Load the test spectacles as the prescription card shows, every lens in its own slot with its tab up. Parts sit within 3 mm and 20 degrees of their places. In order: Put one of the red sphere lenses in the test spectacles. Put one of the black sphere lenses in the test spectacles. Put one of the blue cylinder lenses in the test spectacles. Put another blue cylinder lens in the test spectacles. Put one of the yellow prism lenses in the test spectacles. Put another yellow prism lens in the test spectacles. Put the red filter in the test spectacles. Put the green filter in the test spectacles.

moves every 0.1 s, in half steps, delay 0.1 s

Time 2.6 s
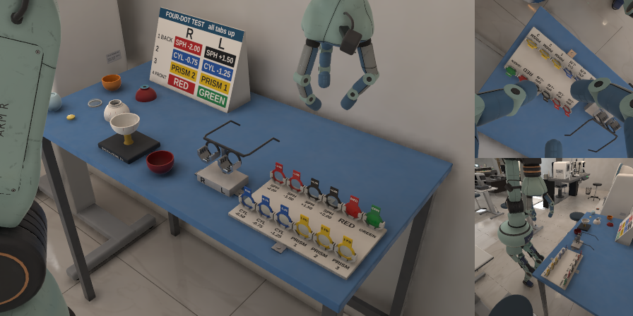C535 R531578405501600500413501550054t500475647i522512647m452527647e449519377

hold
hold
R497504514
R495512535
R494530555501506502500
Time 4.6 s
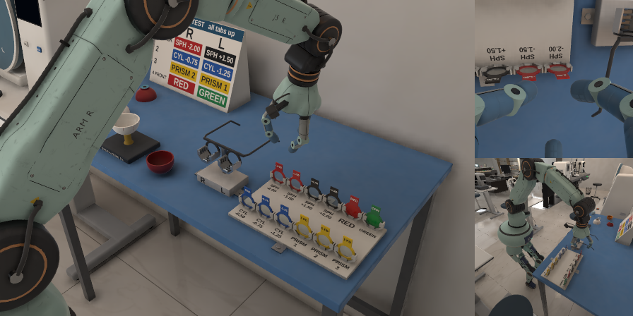C535 R523638468486598512466484593054t500475647i522512647m452527647e472545409

R498554529
R497538514502500499500
R498518505
hold
hold
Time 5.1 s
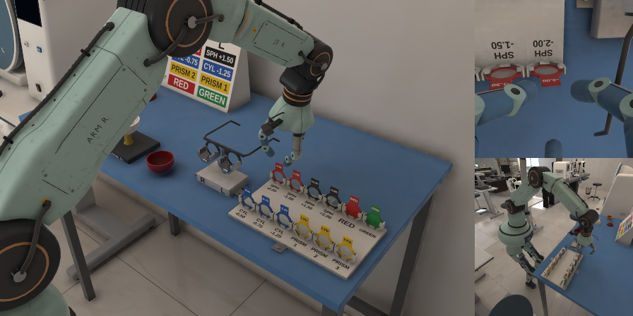C535 R522649474486598512467484593054t500475647i522512647m452527647e473550412

hold
hold
R501512502503500501500
R502524504
R501528502
R498524501
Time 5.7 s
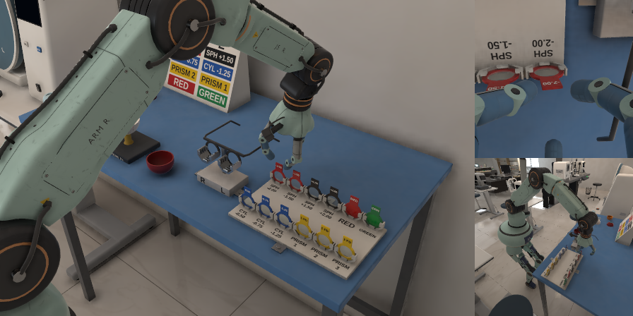C535 R522653474486598513467483593054t500475647i522512647m452527647e475552413

R498518501
R500512500
hold
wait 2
Rt500508500i493496500
hold
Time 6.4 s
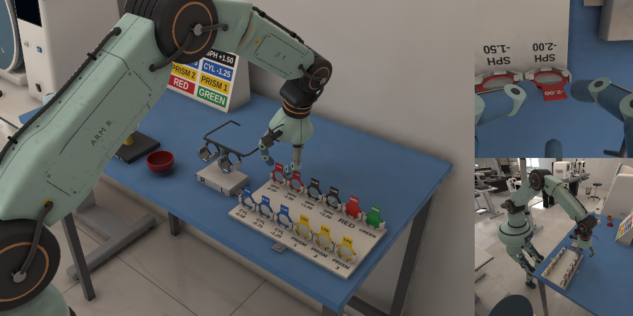C535 R522656474486598513467483593053t500475647i522512647m452527647e475553414

Rt500506500
hold
Rt500503500i496497499
Rt500504499i495496498
Rt500505498i494495497
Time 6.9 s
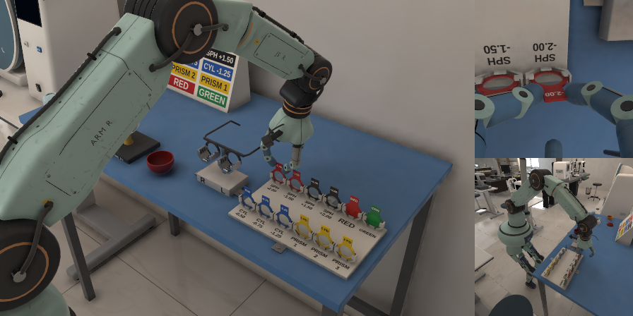C535 R522656474486598513467483593045t500482647i516510647m452527647e475553414

Rt500506497i493494496
Rt500506497i493493495
Rt500506497i493492495
hold
hold
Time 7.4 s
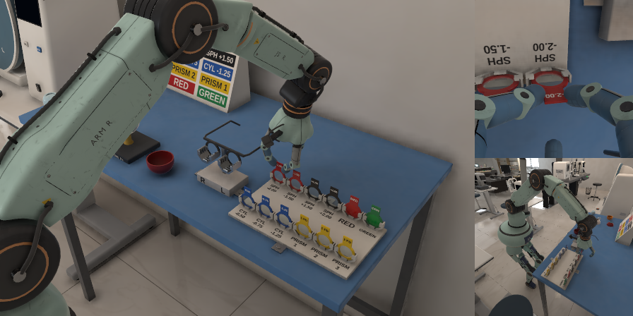C535 R522656474486598513467483593044t500483646i515510646m452527647e475553414

R500484500
R500466500
R496446500
R489432500
R475422502
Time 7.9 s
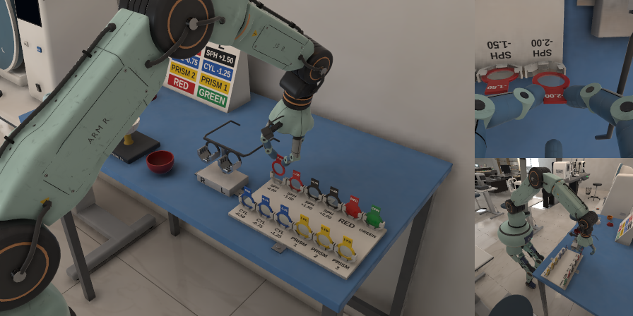C535 R521647474486598513467482593043t500483646i514510646m452527647e472548411

R458424503500498500500
R437438506
R420454507500498500500
R410472509501496497500
R407490512
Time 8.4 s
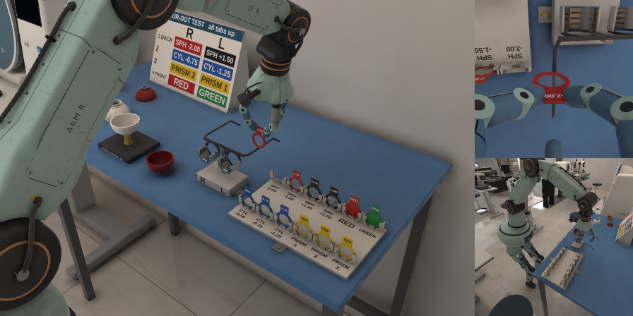C535 R505630475487598514465482592043t500483646i514510646m452527647e459535406

R407506517500498500500
R412518519500498500500
R431528521
R452532525
R475530524
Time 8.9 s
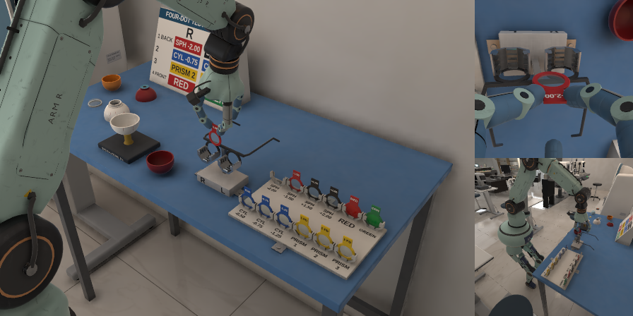C535 R483634480488598514463482591043t500483646i514510646m452527647e450532407

R495522518
R502512510
hold
hold
hold
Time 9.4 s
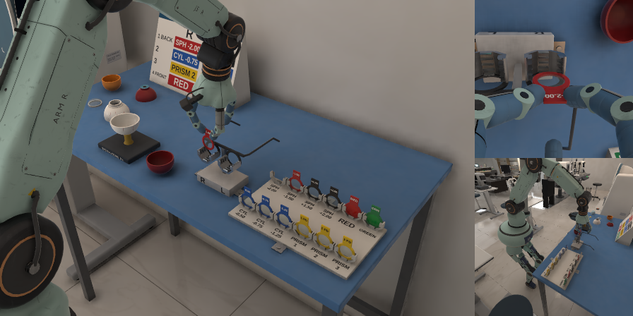C535 R481638484487598514463482591043t500483646i514510646m452527647e451534410

R503500503495498493500
R507502506493496488500
R503508507
R501514502
R502516499
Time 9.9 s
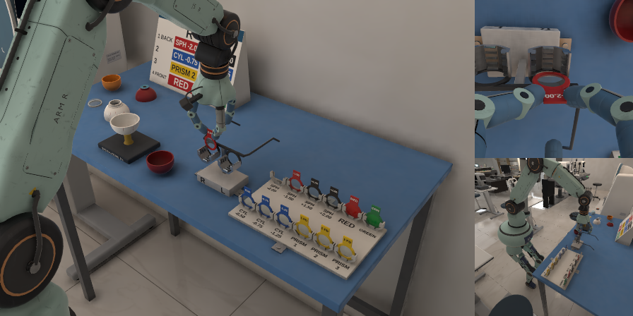C535 R482640485492599511461487591043t500483646i514510646m452527647e451535412

R500514500
R500516500
R500516500
R500510500
hold
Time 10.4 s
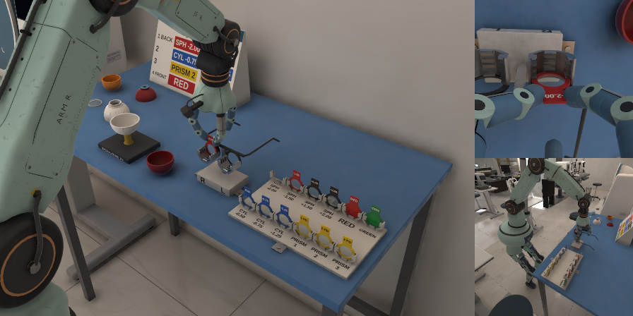C535 R482644485492599511461487591043t500483646i514510646m452527647e451536413

hold
Rt500488500i508505500
Rt500489499i507504499
Rt500490497i507504498
Rt500496500i505503500
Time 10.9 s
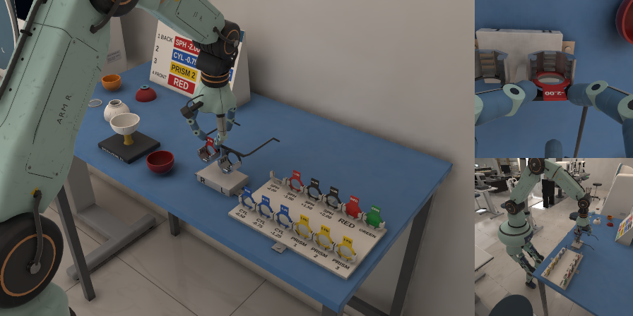C535 R482644485492599511461487591055t500472645i520513645m452527647e451536413

Rt500502501i502500501
hold
Rt500504501i499498502
Ri499499501
hold
hold
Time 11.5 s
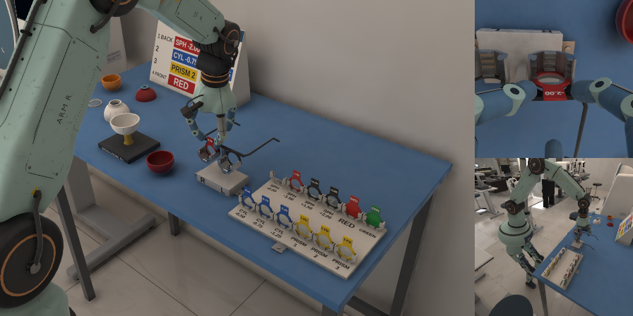C535 R482644485492599511461487591053t500475647i521513647m452527647e451536413

hold
R500488500
R504476498
R523474488499500498500
R549478477497500499500
R573488468497502497500
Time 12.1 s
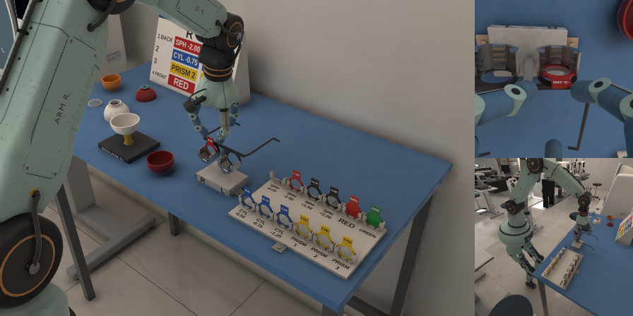C535 R488638482493599510461488591053t500475647i521513647m452527647e452535411

R586500462495502498500
R592508460494504496500
R592512460493504494500
R589516459493504494500
R589518459493504494500
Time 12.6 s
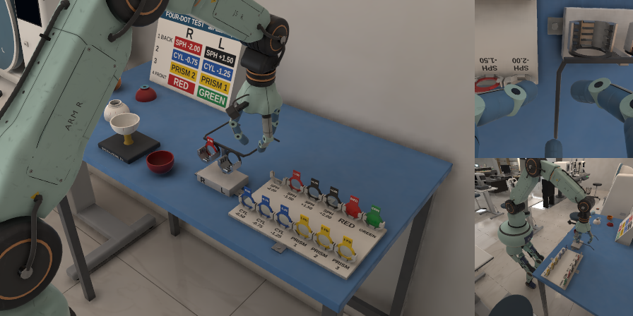C535 R512641471497600505464494593053t500475647i521513647m452527647e463540410

R590520461493504494500
R588524462494504496500
R582528462496502495500
R573528466
R554530474
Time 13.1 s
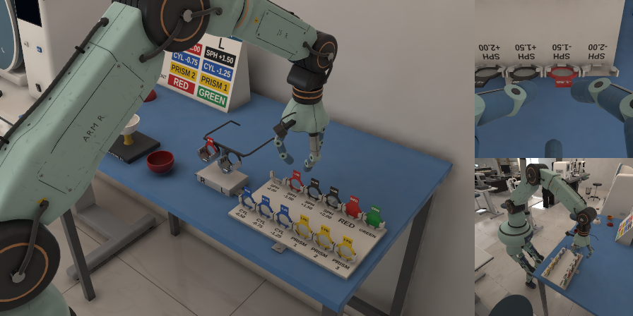C535 R535647461500600500466500594053t500475647i521513647m452527647e475549410

R535530485
R517528493
R504526498
R500520500
R498514501
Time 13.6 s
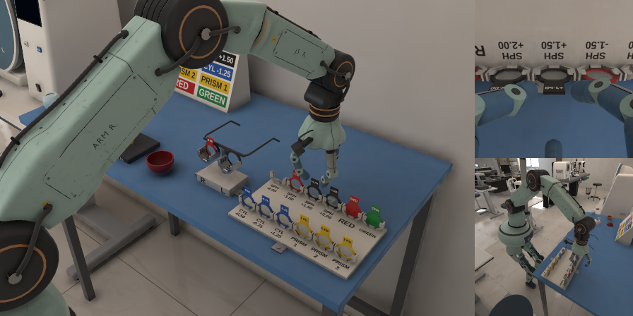C535 R540654459500600500466500594053t500475647i521513647m452527647e479553410

hold
R500502500
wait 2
Rt500507500i494496500
hold
Rt500506500
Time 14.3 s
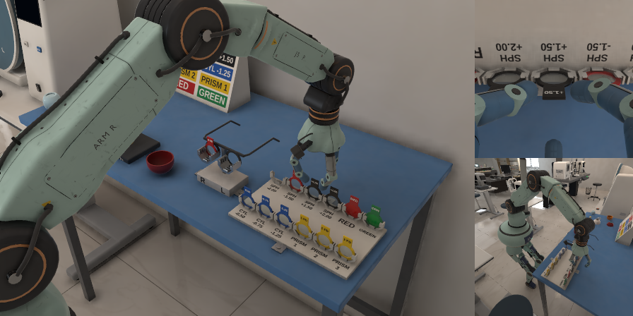C535 R540655459500600501466500594049t500479647i519511647m452527647e479554410

hold
Rt500503500i496498500
Ri495497499
Rt500504499i494495498
Rt500504498i494494497
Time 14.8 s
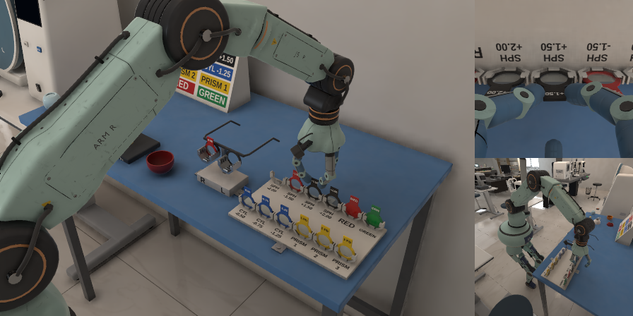C535 R540655459500600501466500594044t500482647i515510648m452527647e479554410

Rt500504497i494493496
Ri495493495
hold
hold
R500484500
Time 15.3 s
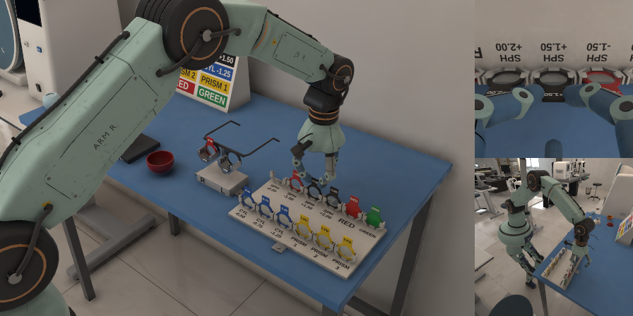C535 R540655459500600501466500594044t500482646i514509646m452527647e479554410

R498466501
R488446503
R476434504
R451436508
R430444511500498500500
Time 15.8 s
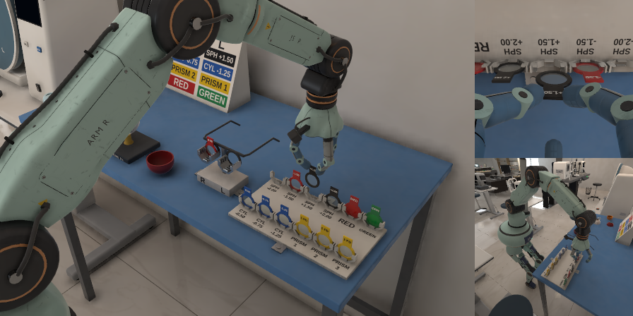C535 R536643460501600501466500594044t500482646i514509646m452527647e473545408

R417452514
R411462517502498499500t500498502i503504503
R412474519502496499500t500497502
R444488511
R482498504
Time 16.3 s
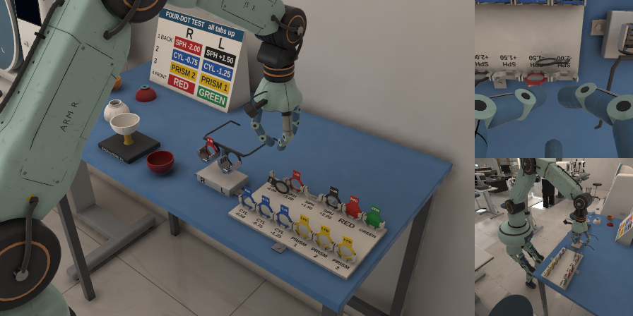C535 R514632464502600502463499593042t500483646i514508646m453527647e459533404

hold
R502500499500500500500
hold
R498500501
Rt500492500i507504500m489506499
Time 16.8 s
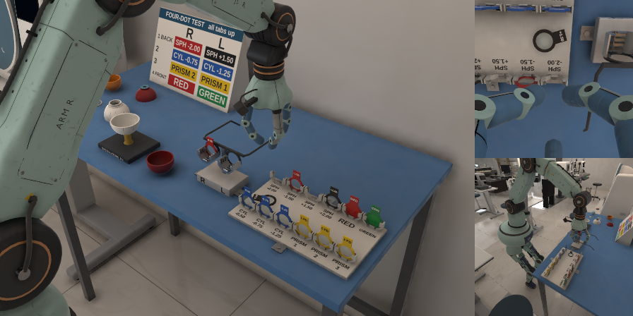C535 R513632464502600502463499593043t500483647i514508646m452527647e459533404

Rm493504501
Rt500494500
Rm497502501
Rm496503501
Rm495503500
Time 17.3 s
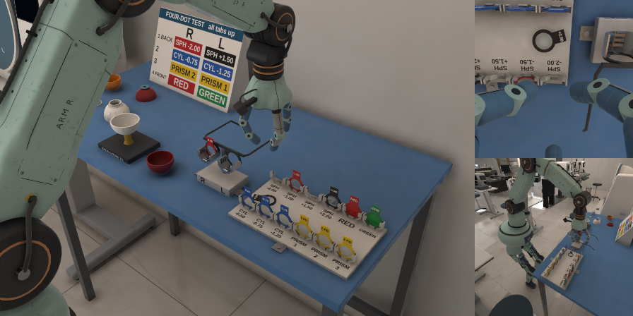C535 R513633464502600502463499593060t500475647i521512647m444532648e459533404

Rm495503500
Rm495503500
Rm495503500
Rm495503500
Rm495503499
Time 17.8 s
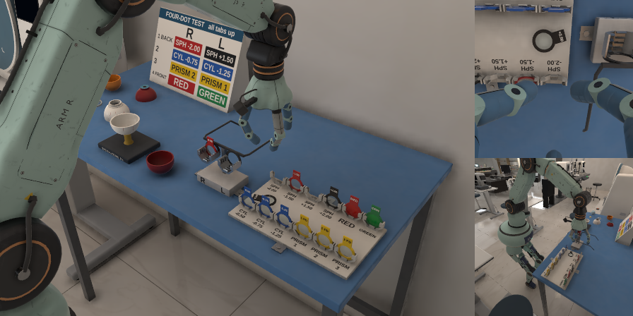C535 R513633464502600502463499593067t500475647i521512647m435538648e459533404

Rm494503499
hold
R500500496496498502500
R499500487485490505500
R499500483476484506500
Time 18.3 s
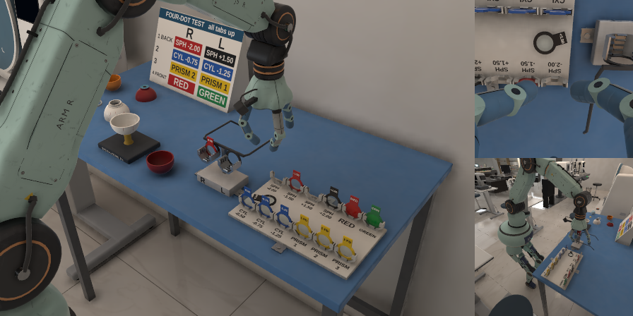C535 R513632462501600497460503592071t500475647i521512647m429541647e460534405

R498500481473482508500
R499500478473480508500
R499502477472480510500
R497502477472482510500
R498500479472482512500
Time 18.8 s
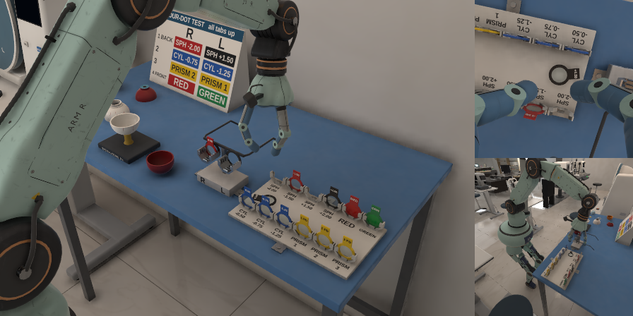C535 R512633456496596471444522580071t500475647i521512647m429541647e463541412

R498500479474484511500
R499502478473484514500
R499502478473484514500
R498502479474484516500
R498502479474484516500
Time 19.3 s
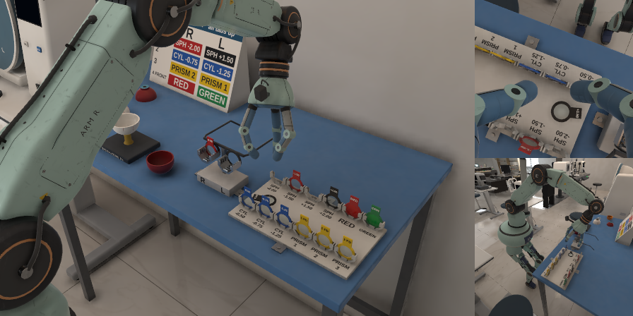C535 R512632449491585448429531563071t500475647i521512647m429541647e467550418

R498508481474484516500
R499514483478488514500
R500526489488494507500
R500538496
R499544498
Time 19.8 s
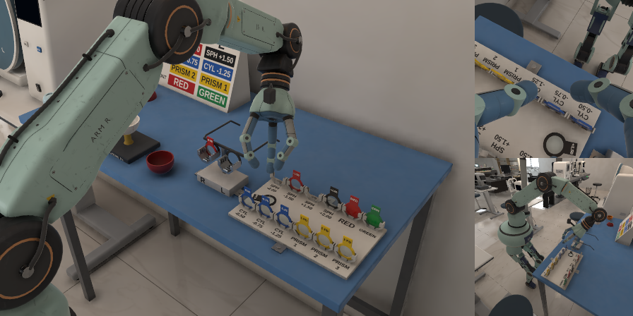C535 R511638445488575435421533552071t500475647i521512647m429541647e470558423

R499538498500500500500
R500522500
hold
hold
R489512496500514500500
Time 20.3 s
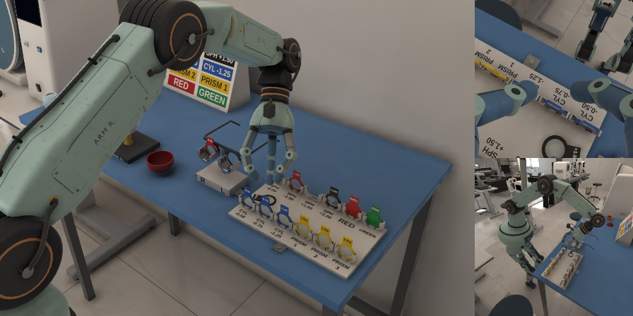C535 R511643445488575434421533552071t500475647i521512647m429541647e470560424

R481526491500528500500
R480532489500534500500
R482528488500534500500
R488518492501522502500
hold
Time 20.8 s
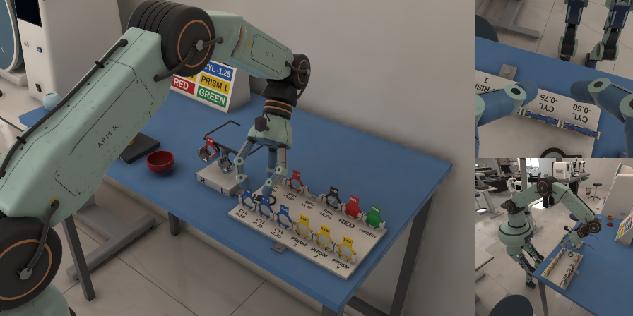C535 R506650443472575440437533570071t500475647i521512647m429541647e474562422

hold
hold
R500508500
R500514500
R500512500
R500508500
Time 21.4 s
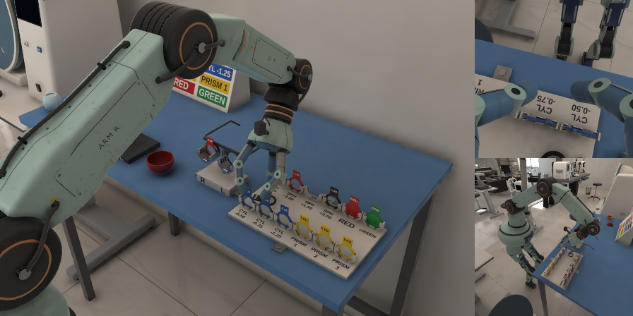C535 R506652443471575440437533571071t500475647i521512647m429541647e474563423

hold
hold
Rm500501499
hold
R501500502m499502498
R503500507
